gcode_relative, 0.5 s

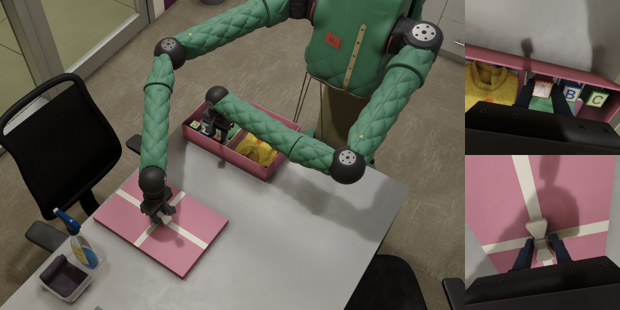R 984 -237 804, 0 0 -100, 100 0 0, 37. L 601 -258 833, 0 0 -100, 1 -100 0, 35. Base. Camera 1609 476 2324, -51 -34 -79, -56 83 1

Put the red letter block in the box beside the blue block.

T1 G91 G1 X-0.3 Y0.2 Z-1.1 A0.0 B0.0 C0.0 S34.0
T2 G91 G1 X0.6 Y0.0 Z-2.6 A0.0 B0.0 C0.0 S0.0
